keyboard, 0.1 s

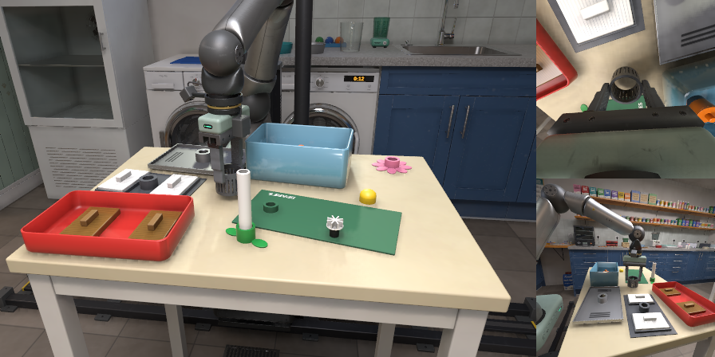R -82 305 714, 0 100 1, 45 -1 89, 57. Camera 360, 0 41 91, 100 1 0

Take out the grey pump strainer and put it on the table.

> f2 w1 x10
